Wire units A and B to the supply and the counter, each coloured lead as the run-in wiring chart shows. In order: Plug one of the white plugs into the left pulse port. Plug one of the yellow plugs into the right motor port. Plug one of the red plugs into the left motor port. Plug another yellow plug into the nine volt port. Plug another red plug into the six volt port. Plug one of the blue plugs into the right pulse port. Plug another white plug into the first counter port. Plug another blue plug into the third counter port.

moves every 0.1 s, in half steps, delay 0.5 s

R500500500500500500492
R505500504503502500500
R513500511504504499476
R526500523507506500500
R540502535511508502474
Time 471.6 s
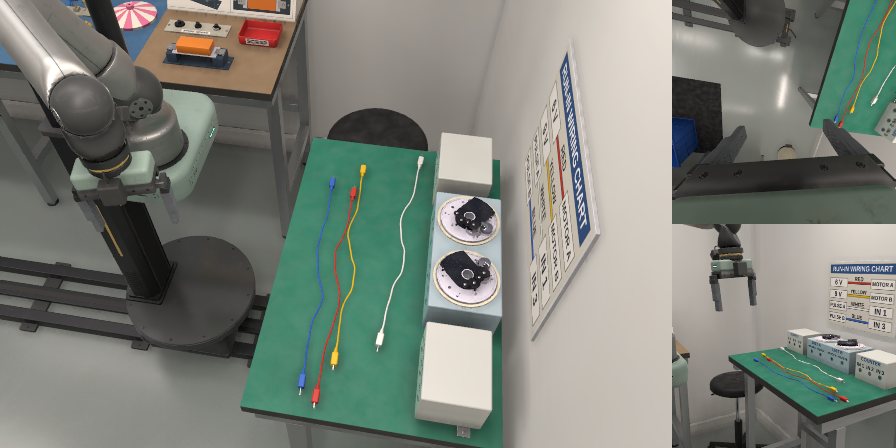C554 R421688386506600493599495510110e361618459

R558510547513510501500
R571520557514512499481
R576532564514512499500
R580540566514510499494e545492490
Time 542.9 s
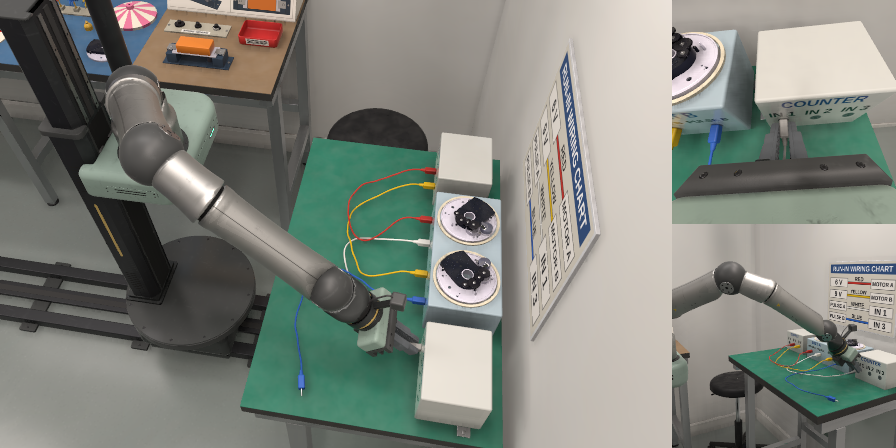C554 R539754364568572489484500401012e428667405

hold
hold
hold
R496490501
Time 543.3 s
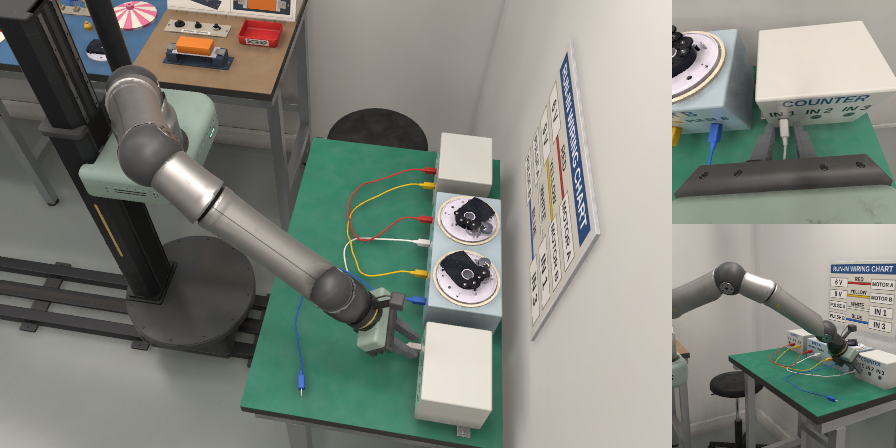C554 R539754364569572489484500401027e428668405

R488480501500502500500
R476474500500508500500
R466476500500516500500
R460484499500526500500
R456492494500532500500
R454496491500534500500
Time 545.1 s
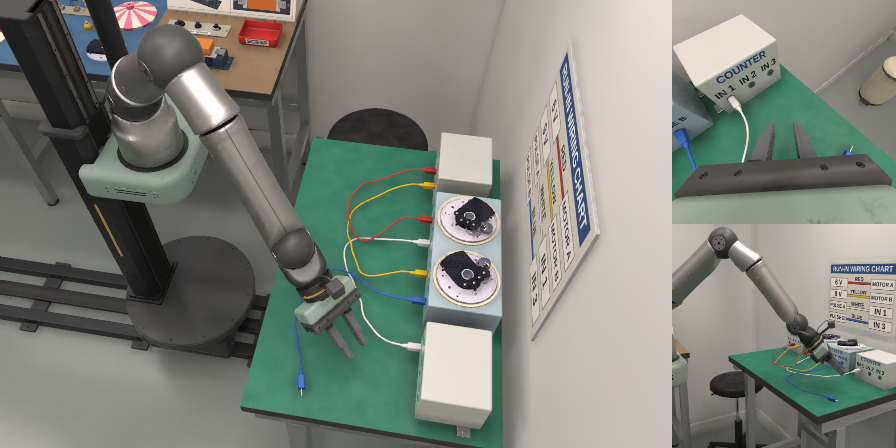C554 R510748359548571449427500432027e439639432

R455522493500536503500
R462528495500536503500
R469528498498532501500
R479522498498524501500
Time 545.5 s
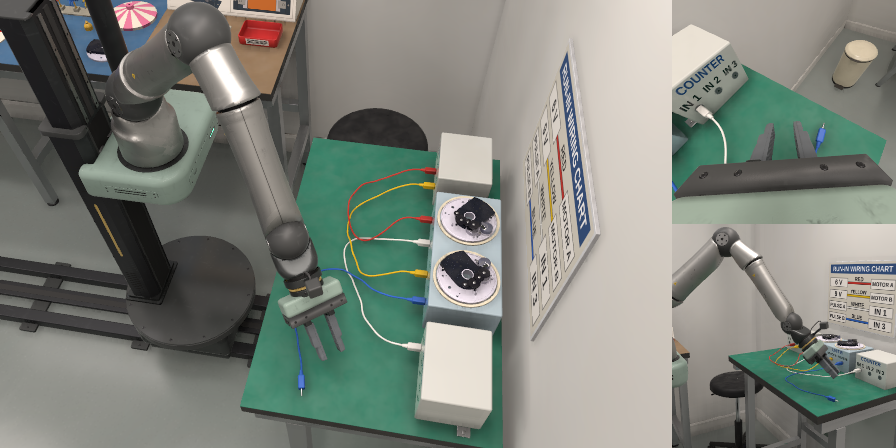C554 R499748357532571437411500455027e448638443

R488512497500516500500
R494504499
hold
hold
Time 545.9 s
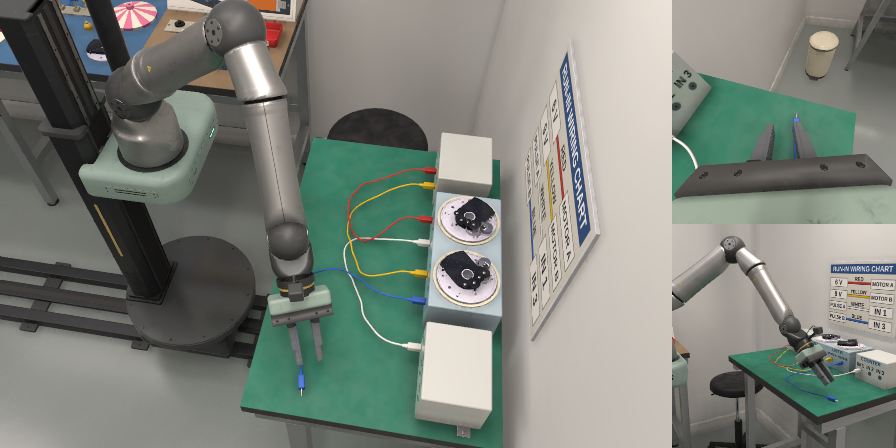C554 R489752355514571431402500481027e462645455

hold
R500512493
R501524484
R502530479
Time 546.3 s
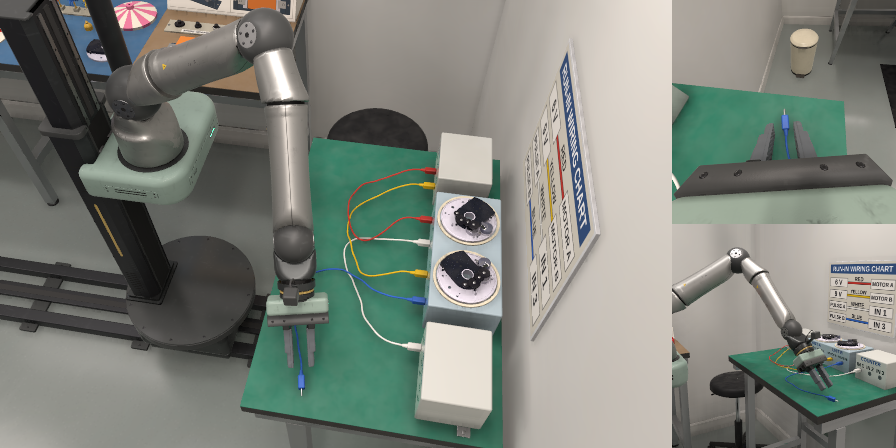C554 R485755354505571430400501493027e470652461

R503528480
R501522484
R500514490
hold
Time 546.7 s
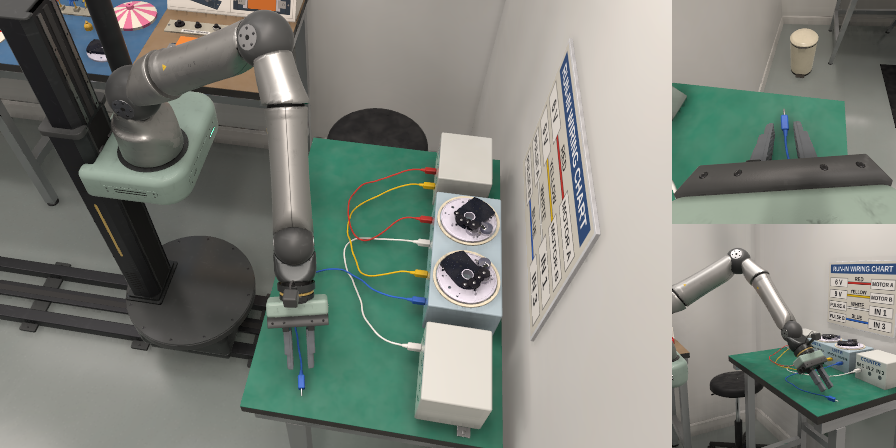C554 R485757353505571430400500493027e470653461

hold
hold
R500500500500500500473
hold
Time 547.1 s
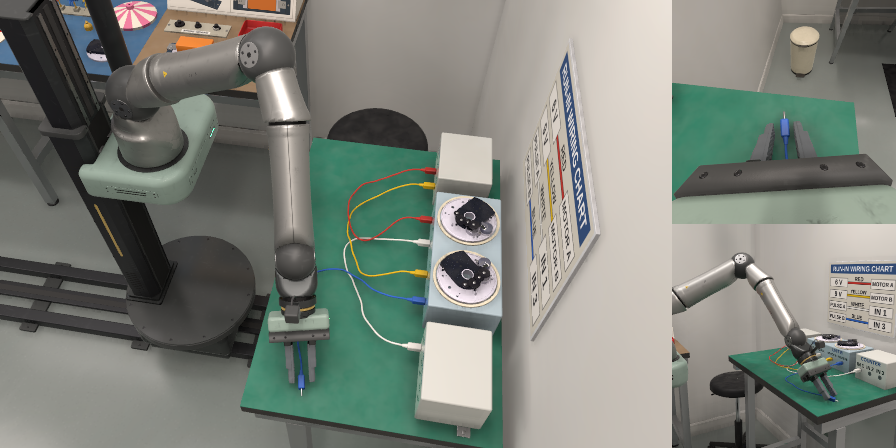C554 R486762349505571430400500493027e471657455

hold
hold
hold
hold
R502484499
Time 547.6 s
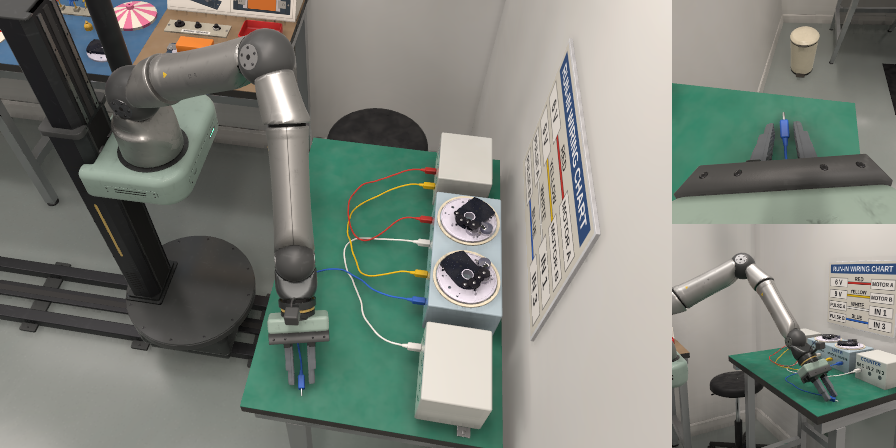C554 R486762349505571430400500493027e471658454

R504470499500494500500
R513462498500482500500
R521458492500472500500
R533464491500466500500
R543476491500464500500
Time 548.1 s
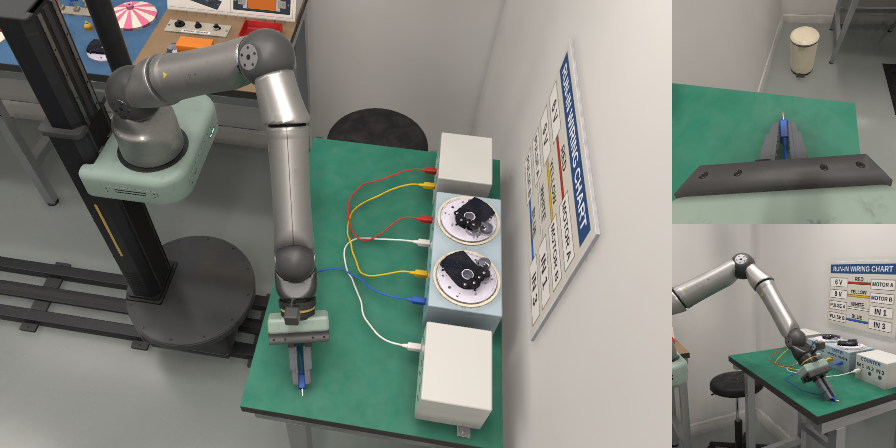C554 R486762349505571430400500493012e471658454

R551488488500462500500
R552496487502460499500
R551500488500462497500
R551498488500462497500
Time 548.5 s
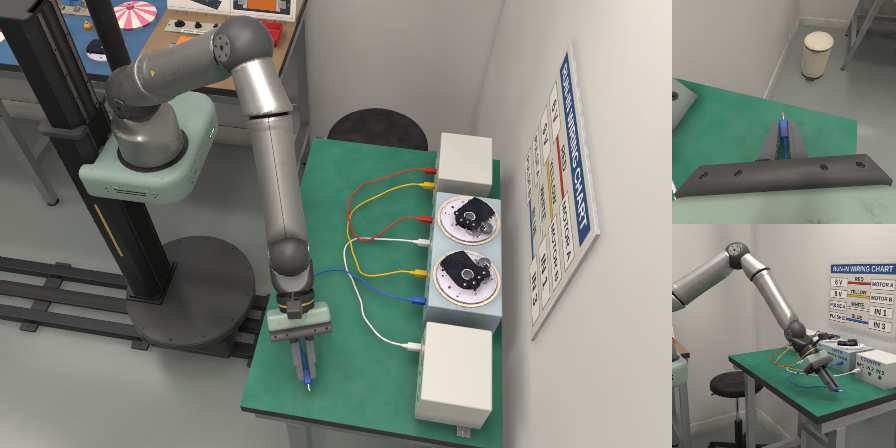C554 R489754348515571431402500478012e462648450

R552500490500460500500
R549502489500460500500
R550502491502462499500
R549502492502462499500
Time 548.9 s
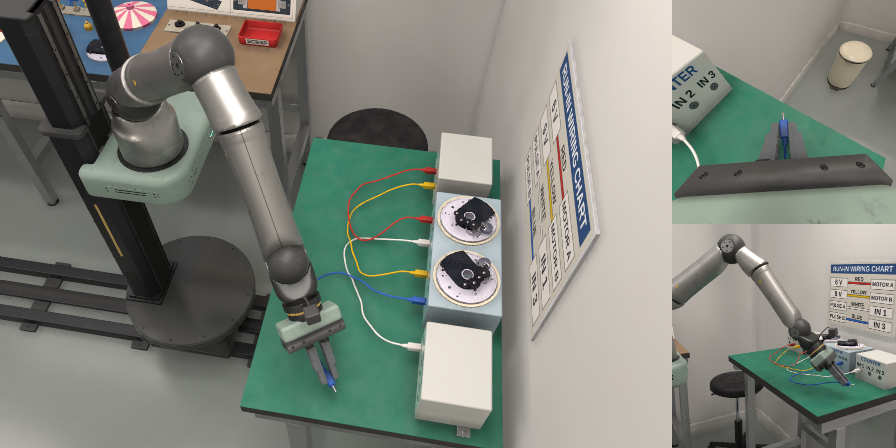C554 R500752346534571438413499451012e448644436

R549502492502462499500
R547502490502462499500
R546506492500462500500e470570448
R543512494500462500500e478574456
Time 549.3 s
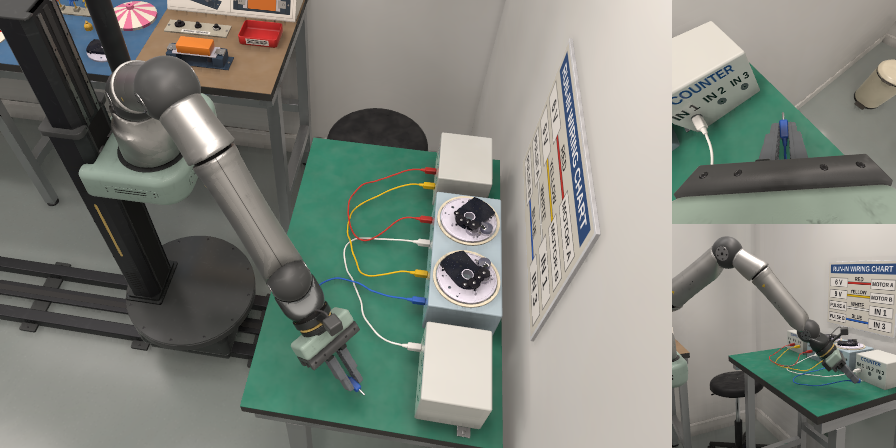C554 R511751343550571450430499428012e436648421

R536512496502462499500e487576462
R526510496500466497500
R519508499500474497500
R510506500500484500500
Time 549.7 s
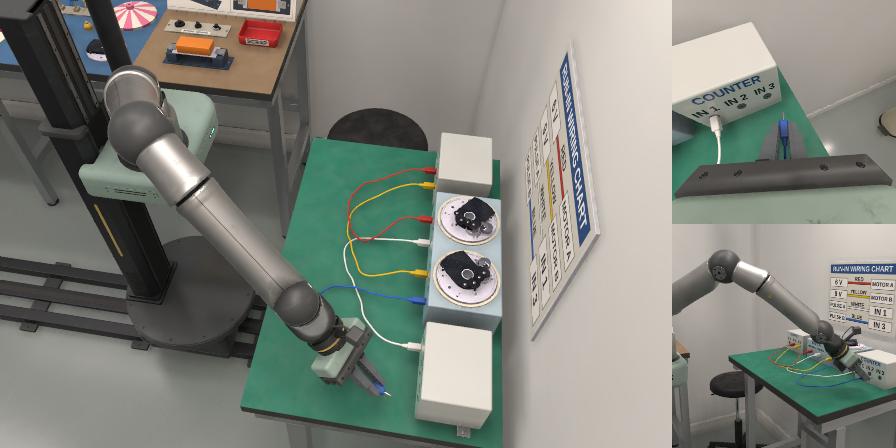C554 R522751341562571467454500411012e426659408

hold
hold
hold
hold
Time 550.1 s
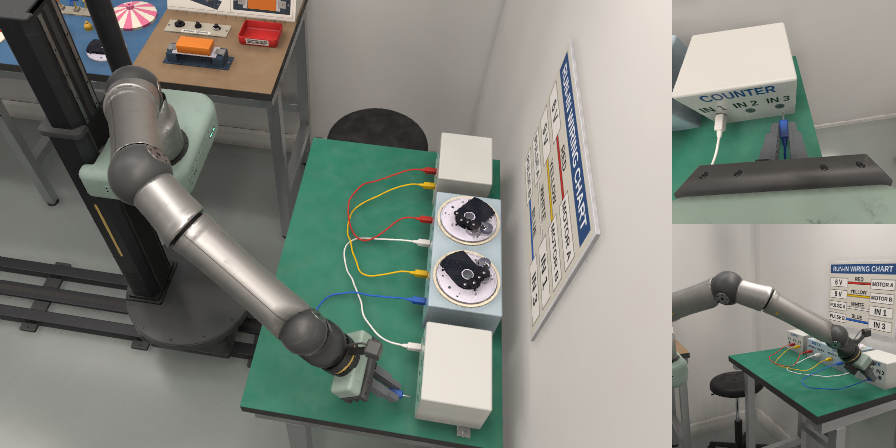C554 R529753340569571485479500402012e423674400

R503502500
R506502501
R507502500
R507500500
R507500500
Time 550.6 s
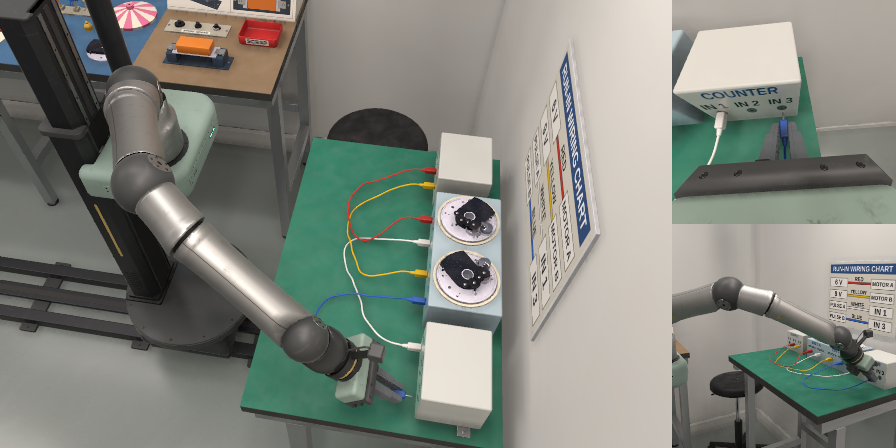C554 R530754340570571488483500401012e423678399

R509500499
R512502499
R513502498
R516502498
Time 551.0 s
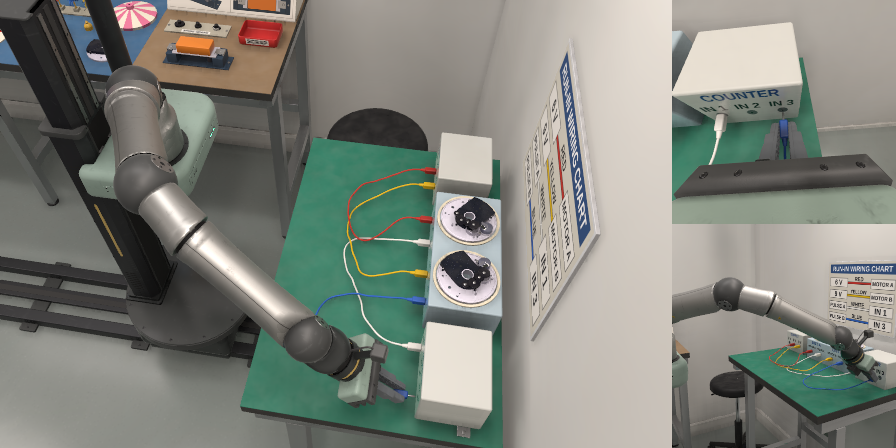C554 R531754340570571488483500401012e424679399

R518502497
R518502497
R522502496
hold
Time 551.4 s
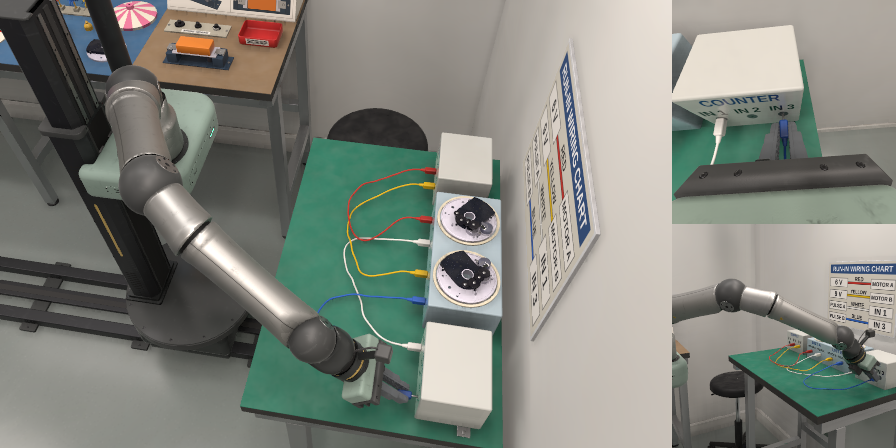C554 R533754340570571488483500401012e426680399

hold
R506502498
R500502500
R498502501
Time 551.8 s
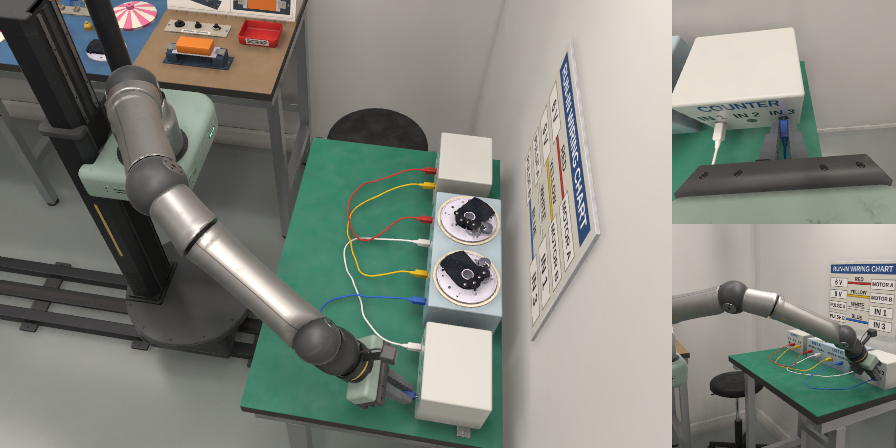C554 R535754340569571489484500401012e428681400

hold
hold
R500502500500498500515
hold
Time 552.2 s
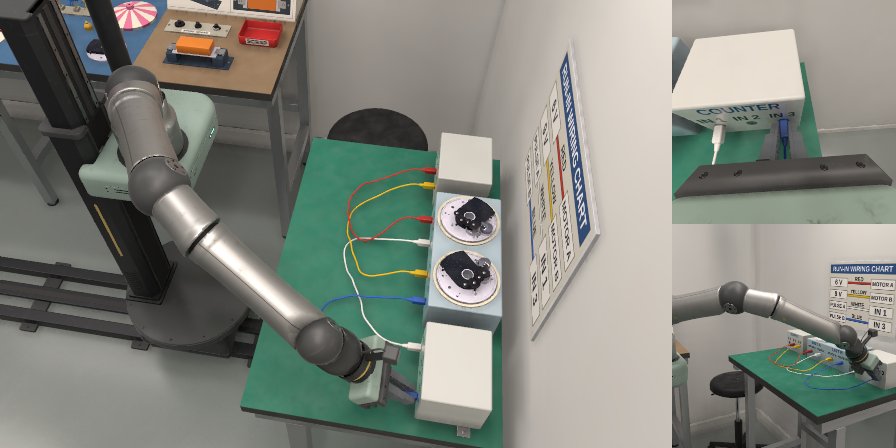C554 R535754340569571488484500401012e429682400

R500498500
hold
R500500500
hold
hold
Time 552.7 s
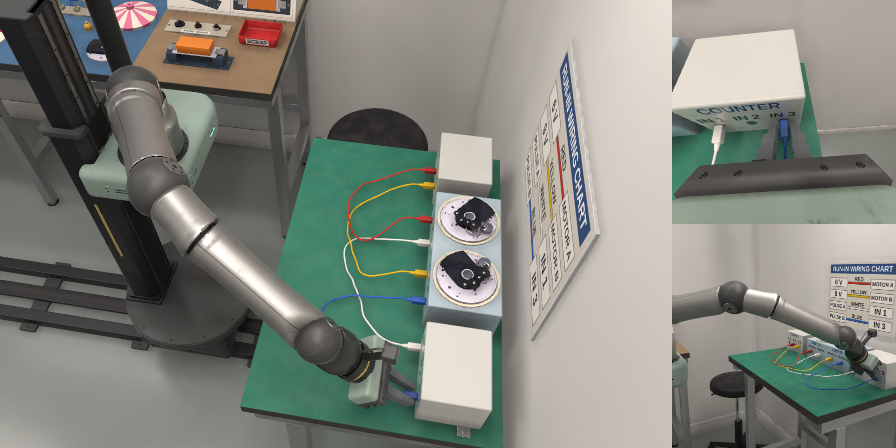C554 R535754340570571488484500401027e428682400

hold
R497484500
R493464500
R478442504
R460432506
R441432508
